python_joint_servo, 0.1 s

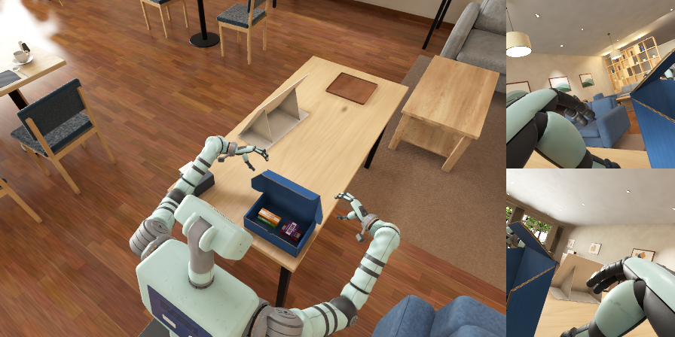R joints 50 31 12 82 120 -92 4, 607 -193 211, 2 76 -65, 63 49 59, 60, tips 13 3 105, 18 76 106, 4 76 105. L joints 53 37 0 77 126 -81 -2, 624 176 210, 0 -77 -64, -64 49 -59, 60, tips 12 -3 105, 18 -75 106, 3 -75 105. Torso joints 177. Base. Camera -112 -298 1195, 54 37 -76, 56 -83 -1
right.servo_j([0.874, 0.539, 0.212, 1.427, 2.101, -1.613, 0.074])
right.gripper.move(0.060)
right.move_thumb(0.013, 0.003, 0.105)
right.move_index(0.018, 0.076, 0.106)
right.move_middle(0.004, 0.076, 0.105)
left.servo_j([0.925, 0.648, 0.004, 1.339, 2.191, -1.417, -0.038])
left.gripper.move(0.060)
left.move_thumb(0.012, -0.003, 0.105)
left.move_index(0.018, -0.075, 0.106)
left.move_middle(0.003, -0.075, 0.105)
torso.move(0.177)
base.move(0.000, 0.000, 0.000)

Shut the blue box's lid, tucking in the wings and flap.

right.servo_j([0.919, 0.520, 0.188, 1.371, 2.078, -1.597, 0.070])
right.move_index(0.018, 0.075, 0.106)
left.servo_j([0.923, 0.649, 0.005, 1.344, 2.190, -1.415, -0.036])
left.move_index(0.018, -0.076, 0.106)
